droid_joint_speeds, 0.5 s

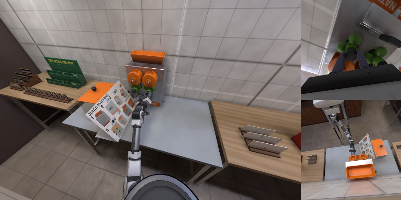R joints -66 21 48 108 -40 -33 -20, 864 196 227, 100 -2 0, 2 79 -62, 36. Torso joints 674. Base. Camera 252 20 714, 74 19 -65, 24 -97 0

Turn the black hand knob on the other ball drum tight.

[-0.42, 0.26, 0.61, -0.01, 0.21, 0.19, 1.51, 0.75, 0.000, 0.000, 0.000, 0.000]
